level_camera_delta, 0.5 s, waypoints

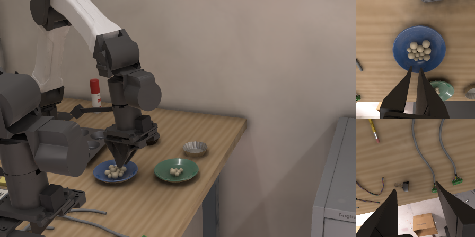R -264 545 744, 5 100 0, 41 -2 91, 75. L -149 621 1137, 10 99 -7, 59 0 81, 15. Camera 667, -2 42 91, 100 4 0

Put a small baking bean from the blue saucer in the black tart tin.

L498529501500495499500
